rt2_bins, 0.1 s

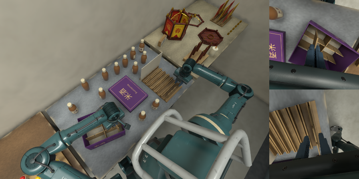R 382 -440 134, 0 0 -100, -98 -20 0, 25. L 347 86 212, 0 0 -100, -17 99 0, 2. Base. Camera 130 135 1008, 38 -29 -88, -54 -84 4

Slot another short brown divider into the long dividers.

0 128 130 119 128 126 130 198 128 130 118 128 128 121 255 128 128 128
